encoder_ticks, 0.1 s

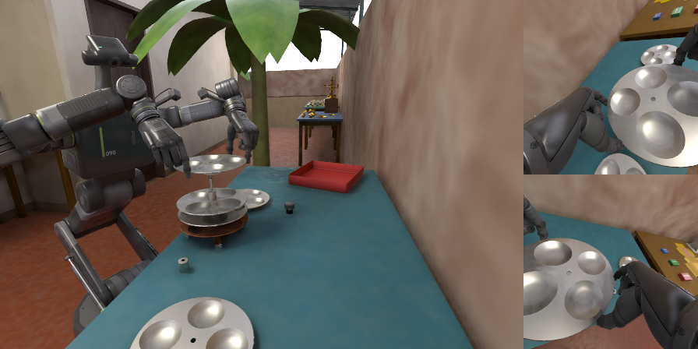R joints 103 33 -72 103 -118 92 -98, 568 -89 215, 4 20 -98, 98 -22 0, 52, tips 12 1 124, 13 92 125, 6 43 73, -10 40 65, -21 39 59. L joints 113 36 -87 90 82 -66 49, 608 91 215, -4 -20 -98, -98 22 0, 50, tips 12 -3 124, 13 -93 125, 6 -44 73, -10 -41 65, -21 -39 58. Torso joints 176. Base. Camera 1149 -514 407, -57 76 -30, 81 59 -3
3223,2422,1223,3223,703,3095,932,52,12,1,124,13,92,125,6,43,73,-10,40,65,-21,39,59,3331,2459,1055,3073,2980,1298,2605,50,12,-3,124,13,-93,125,6,-44,73,-10,-41,65,-21,-39,58,176,0,0,2048

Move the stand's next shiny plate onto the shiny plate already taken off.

3247,2349,1218,3217,704,3140,999,51,15,2,124,15,92,126,6,43,72,-10,40,64,-21,39,59,3335,2525,1075,3108,3010,1282,2557,47,14,-5,124,15,-92,125,6,-44,73,-10,-41,65,-21,-39,59,175,0,0,2048
